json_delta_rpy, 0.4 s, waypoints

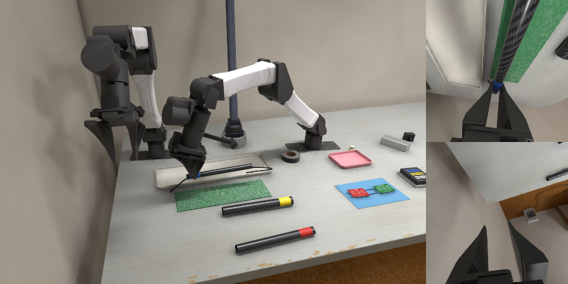R 453 -301 1023, 54 3 -84, -2 100 2, 44. L 307 -157 868, 6 -36 -93, 99 15 1, 15. Camera 989 -134 1325, -89 4 -46, 6 100 -3

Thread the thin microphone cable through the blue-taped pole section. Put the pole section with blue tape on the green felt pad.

{"left": {"position": {"x": 15.4, "y": 17.7, "z": -51.1}, "rotation": {"roll": 0.0, "pitch": 0.6, "yaw": -1.0}, "grip": 0.07}}
